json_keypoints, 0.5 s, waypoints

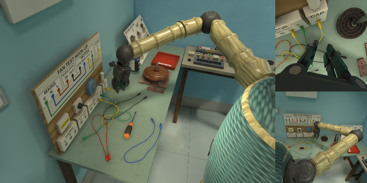R 748 -247 107, 19 0 -98, -39 -92 -7, 28. Camera 234 491 835, 36 -67 -65, -87 -49 2
{"arm": {"points": [724.9, -246.8, 224.5, 757.1, -225.1, 108.4, 738.0, -269.5, 104.9]}}

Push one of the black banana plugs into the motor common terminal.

{"arm": {"points": [660.1, -313.9, 219.6, 714.1, -312.1, 109.8, 669.7, -327.7, 98.3]}}
